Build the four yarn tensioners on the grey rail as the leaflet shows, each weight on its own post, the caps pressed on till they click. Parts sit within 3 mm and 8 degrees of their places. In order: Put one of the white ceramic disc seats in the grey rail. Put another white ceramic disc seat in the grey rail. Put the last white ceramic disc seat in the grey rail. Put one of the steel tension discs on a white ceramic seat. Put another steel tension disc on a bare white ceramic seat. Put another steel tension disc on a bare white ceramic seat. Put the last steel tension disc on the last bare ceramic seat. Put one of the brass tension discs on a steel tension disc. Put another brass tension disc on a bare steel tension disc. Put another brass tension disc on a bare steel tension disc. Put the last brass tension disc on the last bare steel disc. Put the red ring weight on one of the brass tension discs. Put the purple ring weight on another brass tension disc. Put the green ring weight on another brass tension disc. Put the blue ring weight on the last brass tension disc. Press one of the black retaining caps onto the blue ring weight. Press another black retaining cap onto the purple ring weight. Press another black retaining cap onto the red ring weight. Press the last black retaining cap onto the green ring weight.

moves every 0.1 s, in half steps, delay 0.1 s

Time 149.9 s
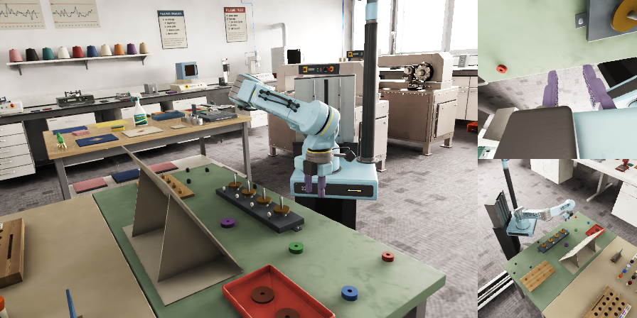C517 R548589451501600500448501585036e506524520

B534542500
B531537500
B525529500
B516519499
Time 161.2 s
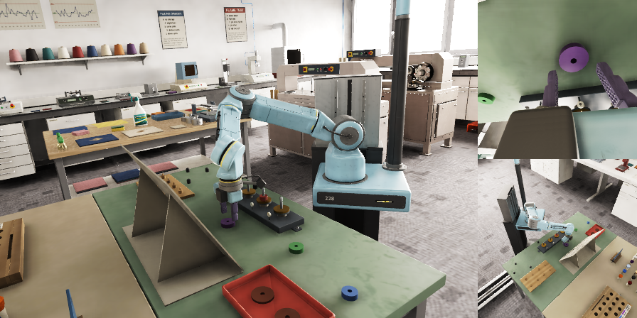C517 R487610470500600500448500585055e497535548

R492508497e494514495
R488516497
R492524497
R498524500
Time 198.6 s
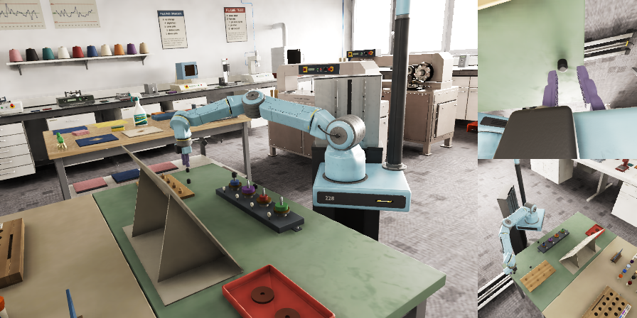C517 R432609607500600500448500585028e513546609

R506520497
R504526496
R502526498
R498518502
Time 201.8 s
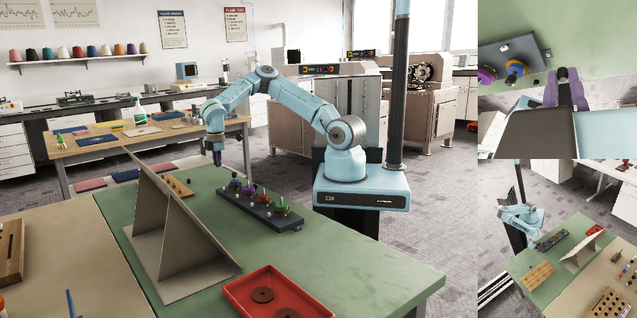C517 R474593548500600500447500585016e526521609

R563484409e482486466
R561488410e479488459
R561494410e475490455
R562498413e471494450
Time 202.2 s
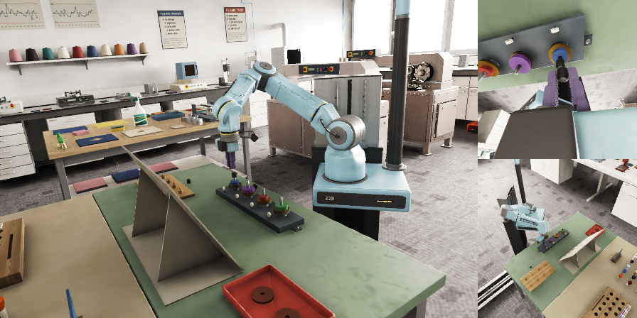C517 R488590528500600500447500585016e522517601

R553506426e471498452
R541512440500500500500e473504459
R524514465
R512512483
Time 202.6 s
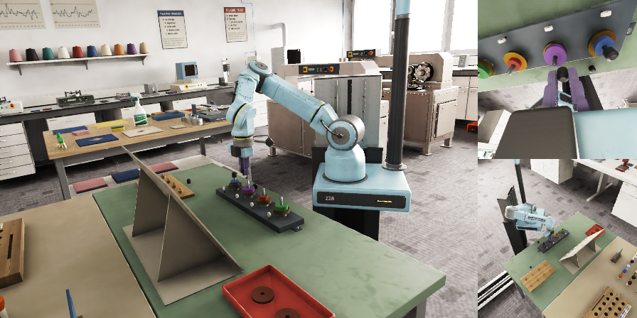C517 R499591513500600500447500585016e516516590

R503510494
R500508498
hold
hold
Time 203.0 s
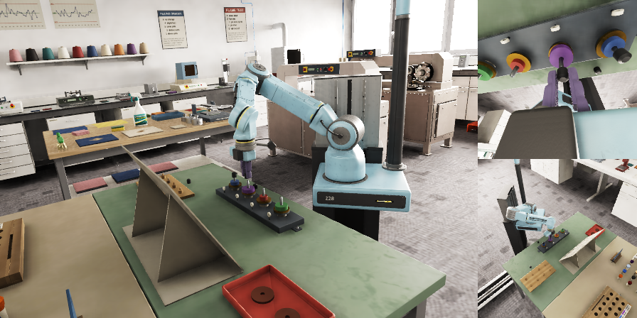C517 R500593512500600500447500585016e514518589

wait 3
R500502500
R500504498
R500512498
R500522500
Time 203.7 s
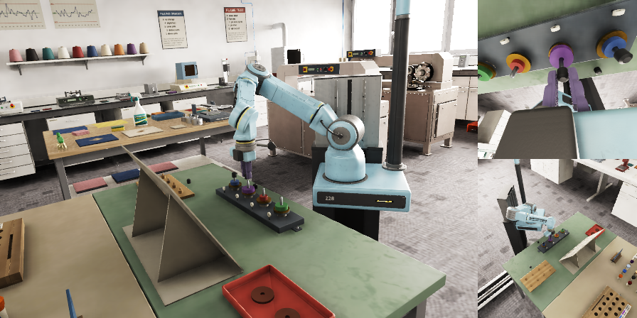C517 R500594512500600500447500585016e514518588

R500524500
R500518500
R500516500
R500512500
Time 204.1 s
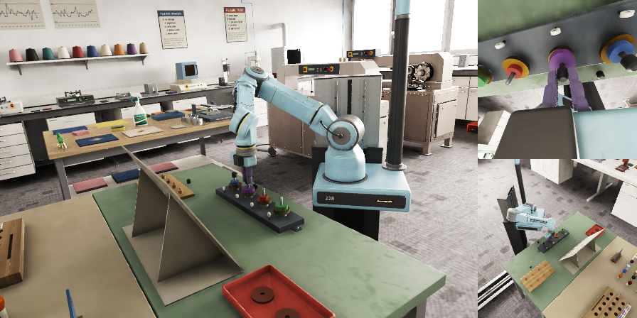C517 R500598512500600500447500585016e512520588

R498512500
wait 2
R498508500
R498502500
R498498500
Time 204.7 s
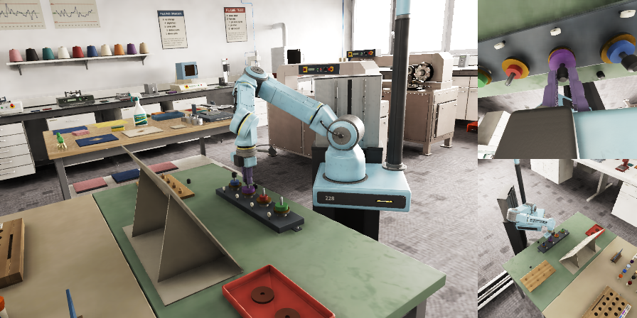C517 R500598512500600500447500585016e512520588

R498496500
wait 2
R498498500500500500510
hold
R500496498
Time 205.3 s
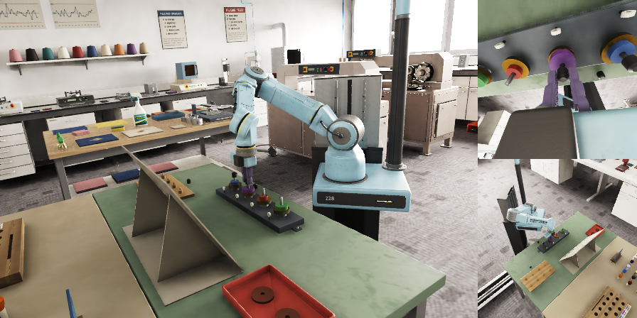C517 R500598511500600500447500585020e512520588

R500494498
R500480500
R491466507
R468466533
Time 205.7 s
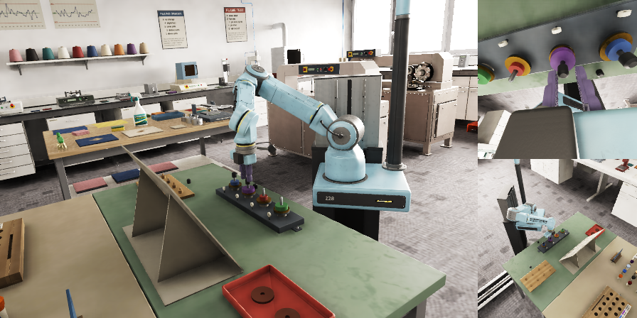C517 R500595511500600500447500585026e513519588

R443476558e525496541
R431488571e521506545
R430496570e518508538
R427502572e514512534
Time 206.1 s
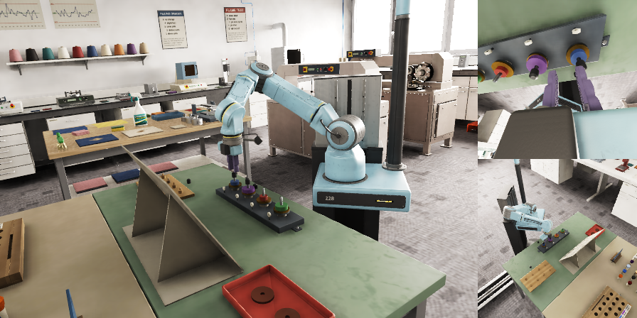C517 R487590524500600500447500585026e518517595

R427508572e509516529
R427512572e503518525
R429516572
R429522572
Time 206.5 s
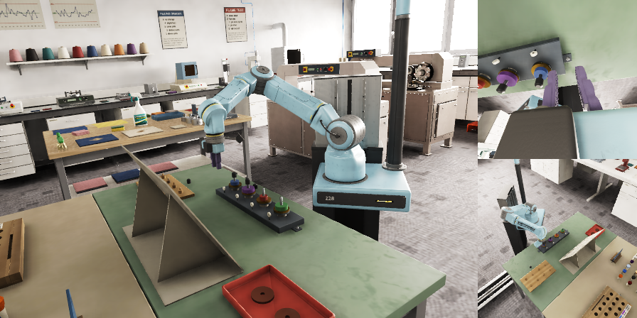C517 R471592540500600500447500585026e520521602

R430524570
R430528568
R432532567
R434536565
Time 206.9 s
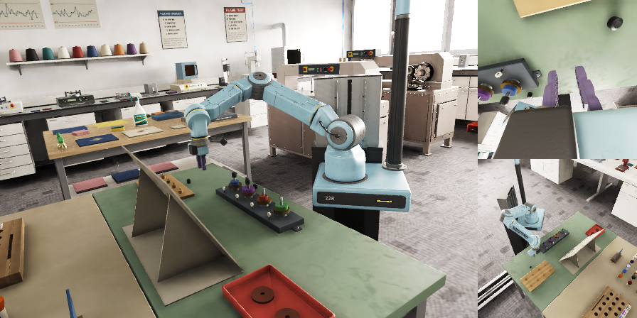C517 R455598555501600500447500585026e518527604

R436540563
R448540550
R462536536
R478526520
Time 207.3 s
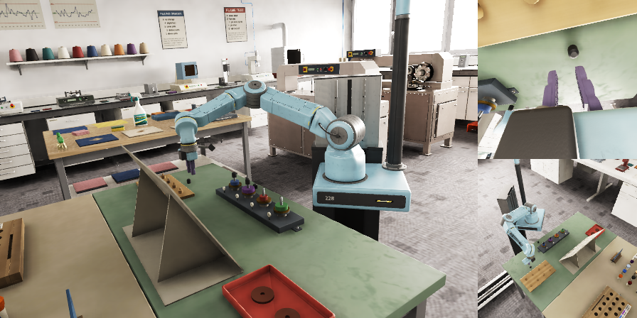C517 R443606568500600500447501585026e514535605

R489516509
R496506504
hold
hold
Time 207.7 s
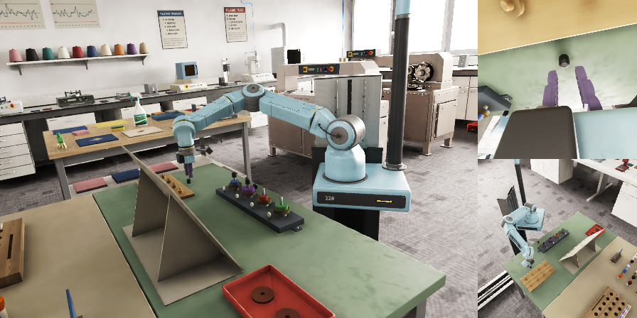C517 R440609570500600500447500585026e512539604

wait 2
R494510497
R491520495
R493528495e490524499
R498526498e494524503
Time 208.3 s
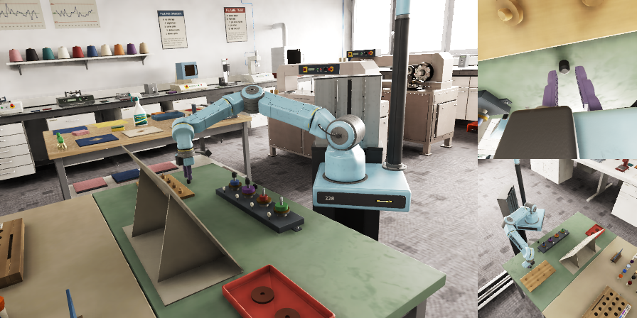C517 R439612570500600500447500585026e511540604

R500516504
R498508504
R498502504
hold
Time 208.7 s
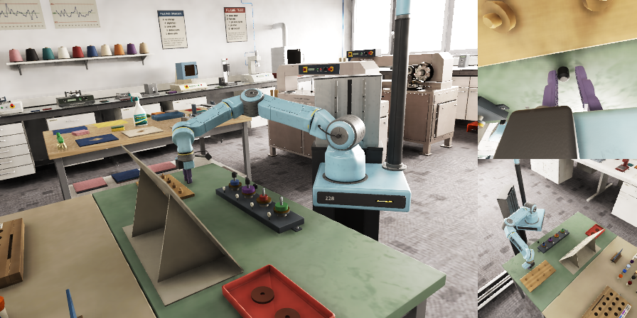C517 R439615570500600500447500585026e510544604

hold
R500500500500500500474
hold
hold
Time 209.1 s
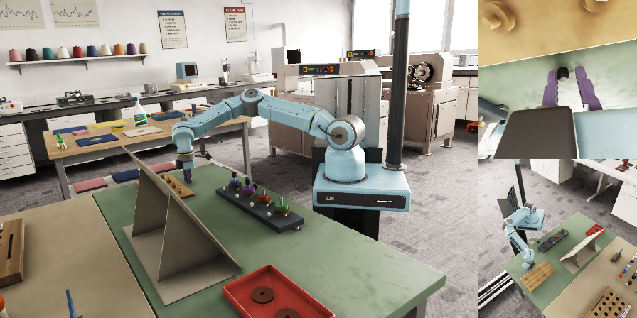C517 R439615570500600500447500585024e510544604

hold
hold
hold
hold
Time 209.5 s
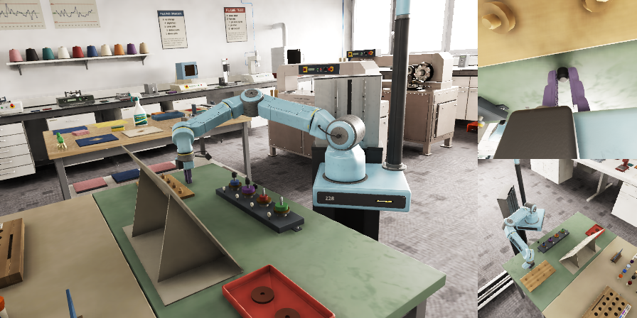C517 R439615570500600500447500585016e510544604

hold
R502484498
R507468493
R525456473
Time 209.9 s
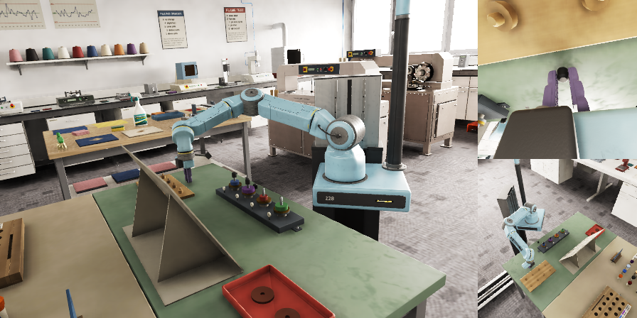C517 R439613570500600500447500585016e511543604

R544450453
R557450438
R564456433
R567460429
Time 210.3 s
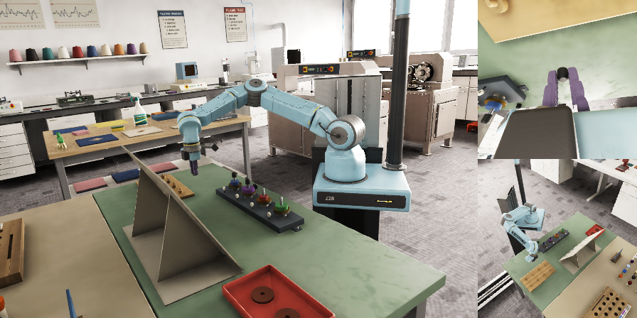C517 R449603559500600500447500585016e514534604

R567462427
R567466425e510468487
R569468425e508472485
R569470425e504472480
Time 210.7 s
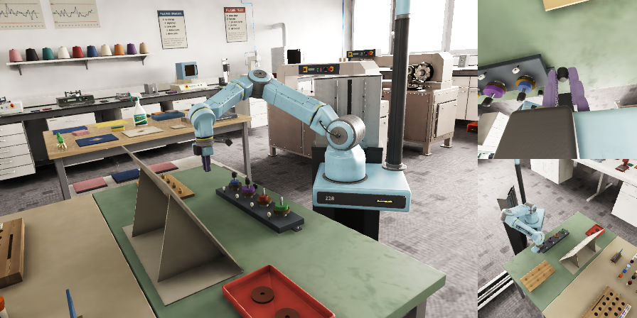C517 R464595543500600500447500585016e518525602

R569472423e501474476
R569474423e497476471
R571478426e495478469
R571482424e492480463
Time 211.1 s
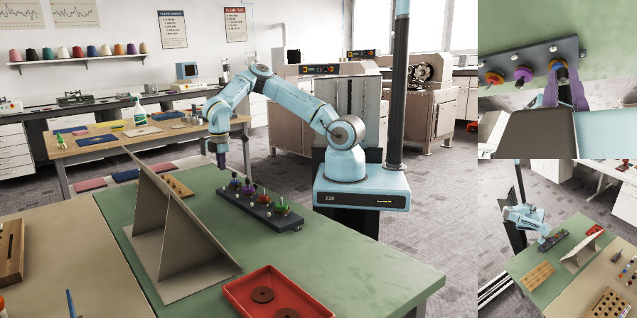C517 R480589527500600500447500585016e518519597

R571488422e487486458
R569492421e483490454
R569496423e480492447
R571504424e476496443
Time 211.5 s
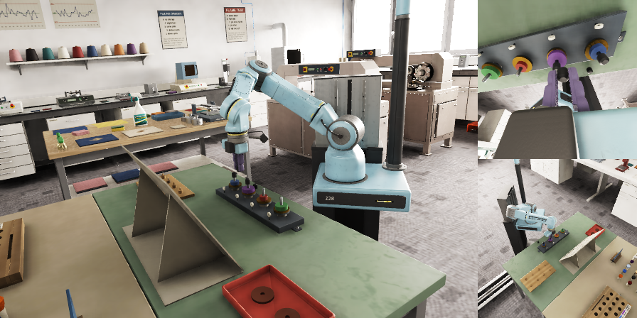C517 R496586509500600500447500585016e516515588

R569514427e475502439
R555520440e476508445
R541522454e479512455
R525520473e483512470
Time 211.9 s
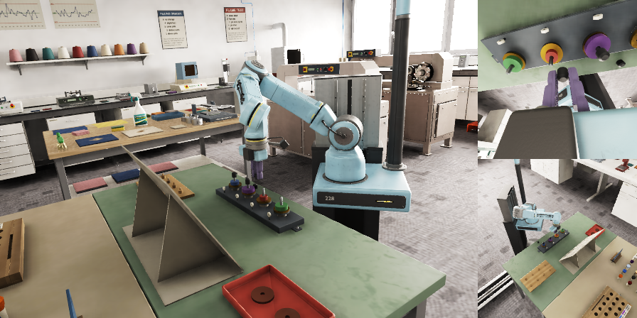C517 R509590495500600500447500585016e511515575

R512514487
R504510496
R500508500
R500506500
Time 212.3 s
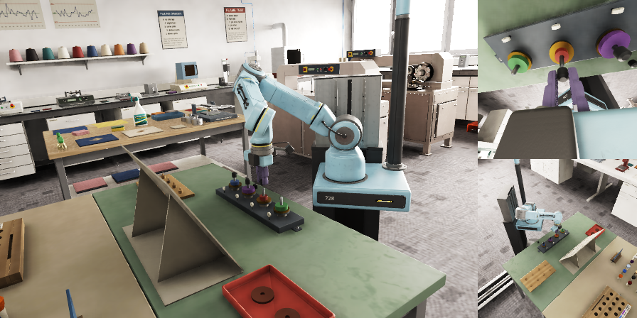C517 R512593492500600500447500585016e508517570

R500502500
hold
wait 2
R498500500
R498504500
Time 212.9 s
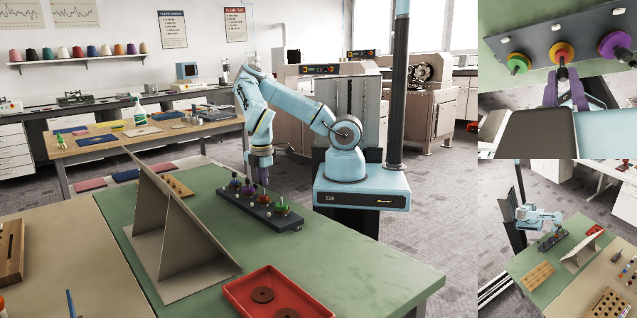C517 R512593492500600500447500585016e508517570

R498514500
R500522500
R500522500
R500518502
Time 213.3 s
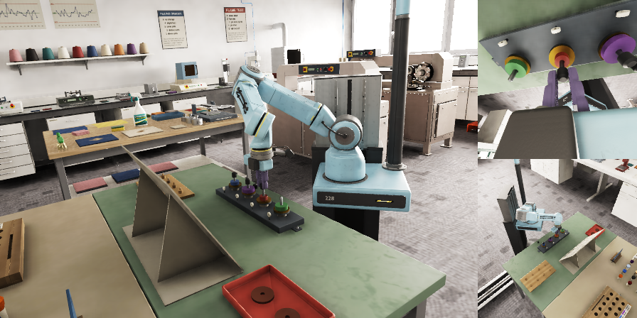C517 R512596492501600500447500585016e507519570

R500516500
R500512500
R498510500
R498512502
R498510502
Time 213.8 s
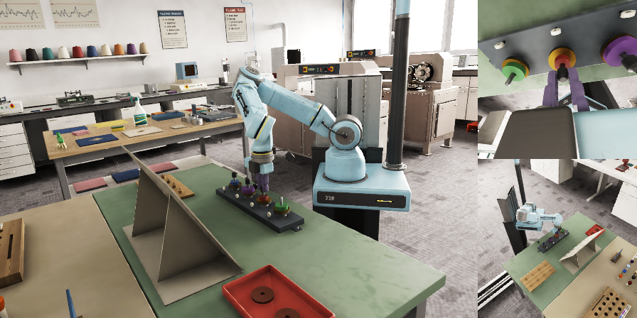C517 R512598492500600500447500585016e506520569

R498508502
R498502500
R498496500
hold
R498496502500500502500
hold
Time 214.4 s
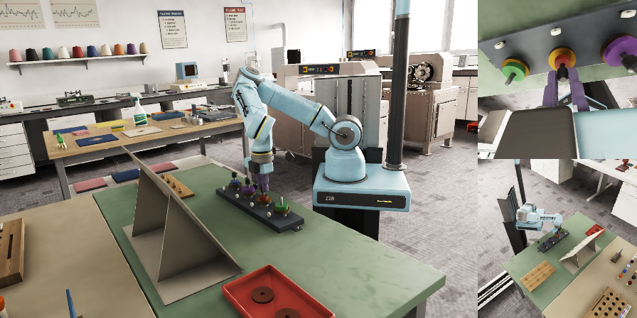C517 R512598492501600500447500585016e506520569

hold
R498496500500500500510
R498496500500500500509
R500496500
R502494498
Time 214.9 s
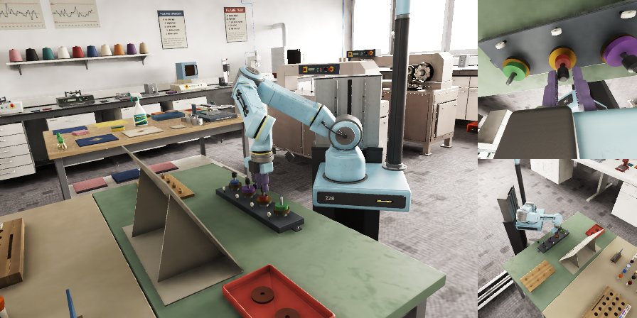C517 R512598492501600500447501585025e506520570

R502478500
R499462510
R495464548e528480552
R492476584500502500503e539486585
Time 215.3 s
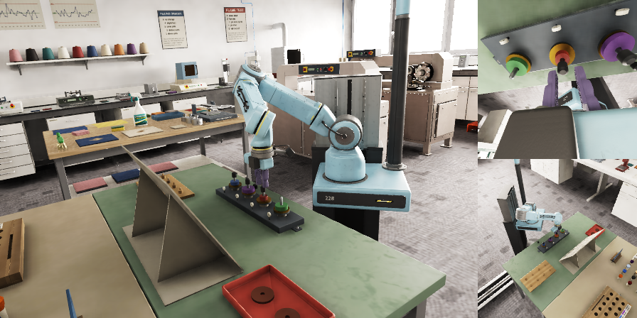C517 R512594493500600500447500585025e508517571

R490494604e545492598
R492510604e545500596
R492526602e542510591
R491536600e541518583
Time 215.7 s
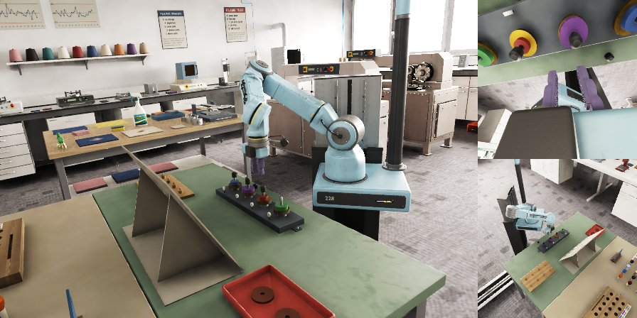C517 R510592513500600500448500585028e518515591

R491546594e538524575
R494552588e535528566
R496552570e524528551
R496546550
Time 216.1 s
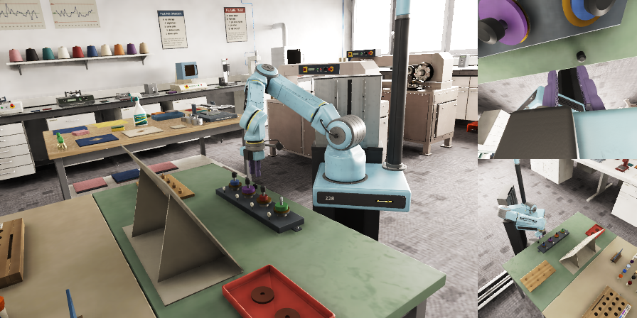C517 R508601534500600500448500585028e526520608

R497532528
R499520512
R500510504
hold
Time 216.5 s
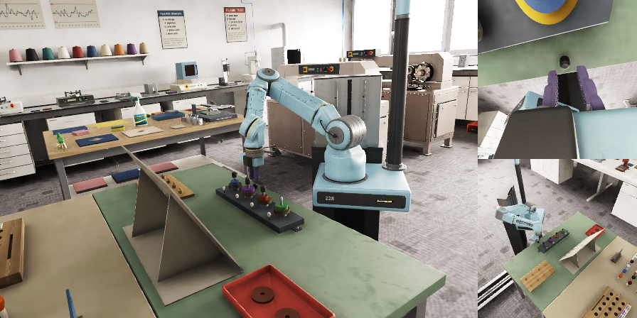C517 R507609542500600500448500585028e528524614

hold
hold
hold
R500510500
R498520498
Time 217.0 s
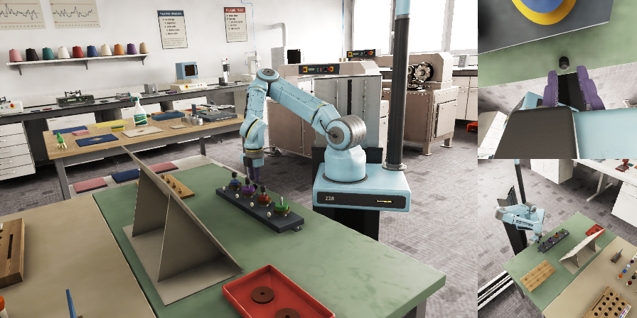C517 R507610542500600500448500585028e528524614

R498526498500498500500
R500524500
R500516504
R497508506
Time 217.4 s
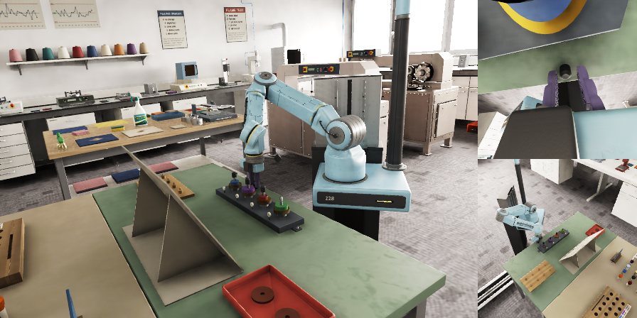C517 R507615542500600500447500585028e525528613

R498502504
hold
R500498500500500500472
hold
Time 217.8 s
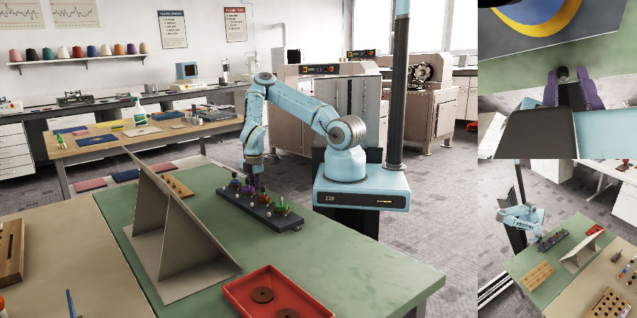C517 R507615542500600500447500585028e525528614

R500500500
hold
hold
hold
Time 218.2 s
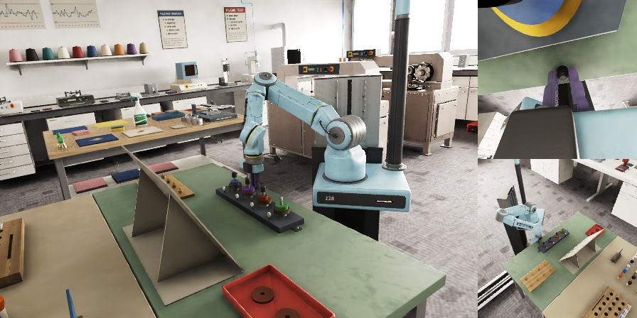C517 R507615542500600500447500585016e525528614

hold
hold
R500486498
R501468492
R508452469
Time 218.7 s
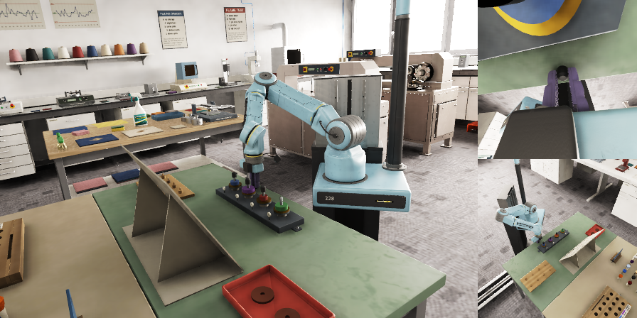C517 R507614542500600500447500585016e526527613

R513442441
R517442421e472472444
R522448414e465478436
R522454410e464478427
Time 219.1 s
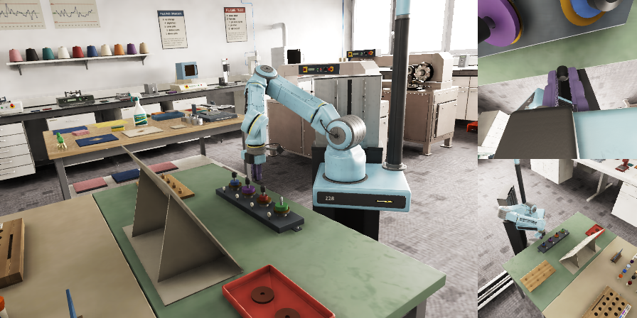C517 R509602531500600500447500585016e523520605

R523458406e465480419
R521462402500500500500e466482414
R521466402e466486410
R523472402e469490406
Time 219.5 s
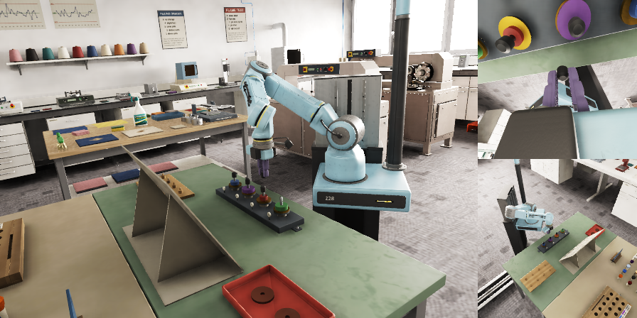C517 R515593510500600500447500585016e516515588

R524478400e473492402
R526488398e476498397
R523500402e477506399
R520512416e480514411
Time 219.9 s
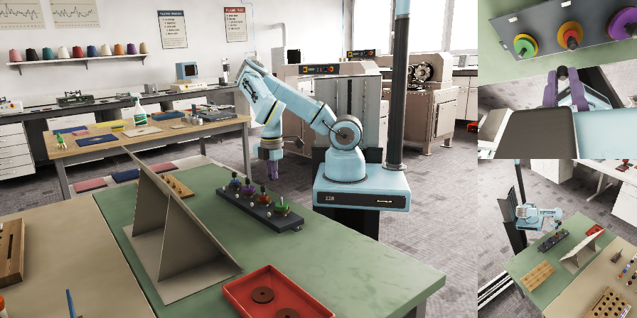C517 R520588488500600500447500585016e510513566

R515520437e484518432
R508520465
R504516484
R500510496
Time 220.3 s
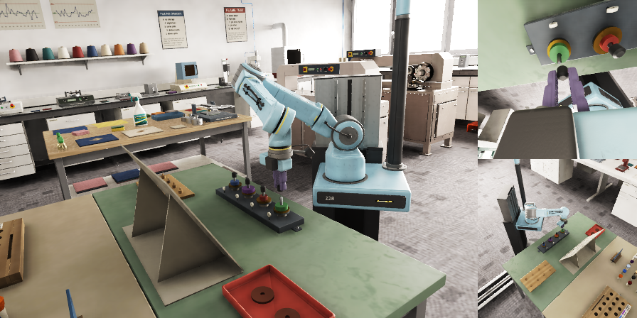C517 R524591474500600500447500585016e506517550

R500508500
hold
hold
R500500500
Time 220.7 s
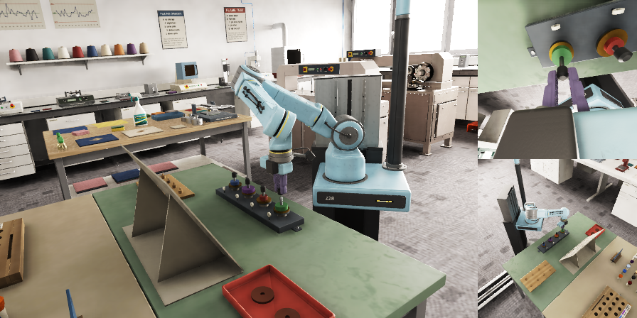C517 R524593473500600500447500585016e505518549

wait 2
R498502500
R498504500
R498512500
R500522500
R500522500
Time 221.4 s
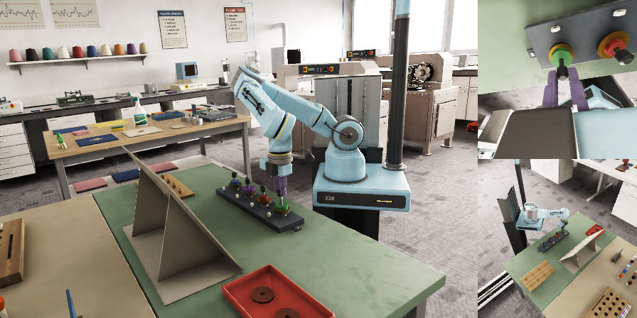C517 R524595473500600500447500585016e505518549

R500518500
R498516500
R498514500
R498514500
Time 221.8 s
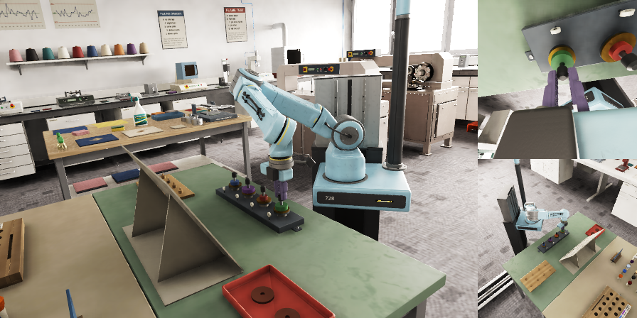C517 R524598473500600500447500585016e504520548

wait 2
R498510500
R498504500
R498500500
R498498500
hold
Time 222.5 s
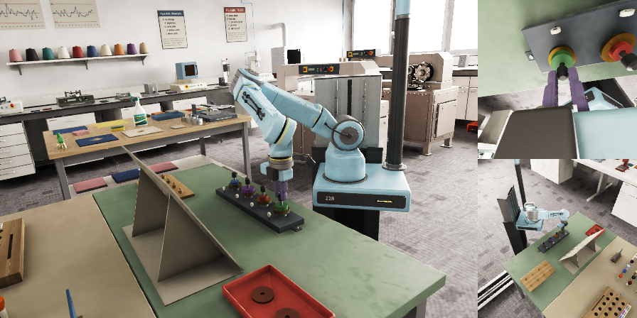C517 R524598473500600500447500585016e504520548

hold
R498498500500500500510
R498500500
R498498498
R500496498
R502482498
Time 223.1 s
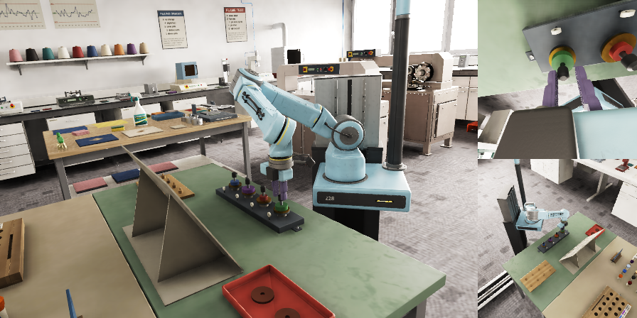C517 R524598473500600500447500585026e504520548

R506466501500500500540
R517450510500500502540e518472516
R528436517500500500540
R534434522
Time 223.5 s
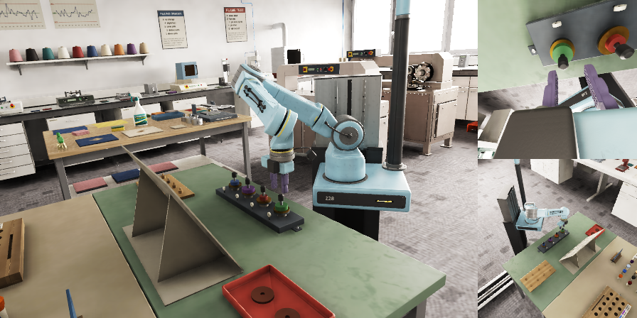C517 R526591474500600500447500585044e507516550

R530444520500500500500
R524462515
R519480510
R509492505
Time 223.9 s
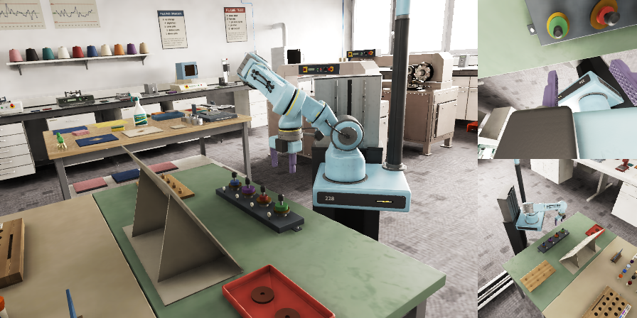C517 R532578478500600500447500585072e512508555

hold
R500500500
hold
hold
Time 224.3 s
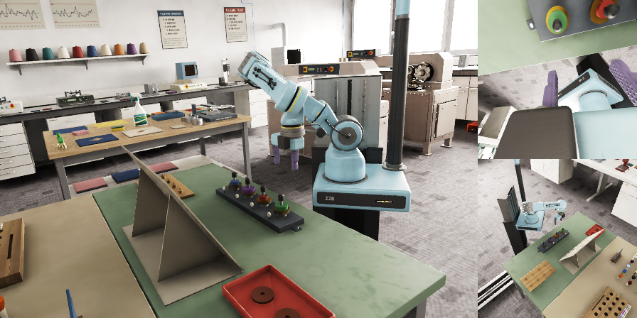C517 R534577479500600500447500585072e513507556

hold
hold
hold
hold
